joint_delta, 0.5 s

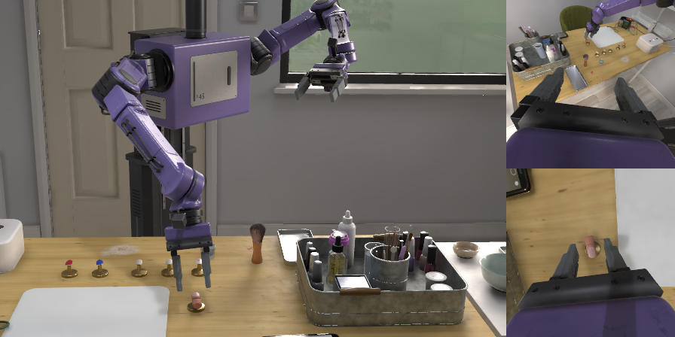R joints 100 53 42 57 94 47 32, 625 -569 811, 34 -19 -92, -65 -75 -9, 48. L joints 146 54 37 123 10 -30 104, 463 56 1101, 20 -88 -43, -98 -19 -7, 94. Torso joints 728. Camera 1590 -1496 1483, -63 72 -30, 75 66 2

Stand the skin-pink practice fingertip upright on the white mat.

R374427569333588488372500 L500500500500500499500500
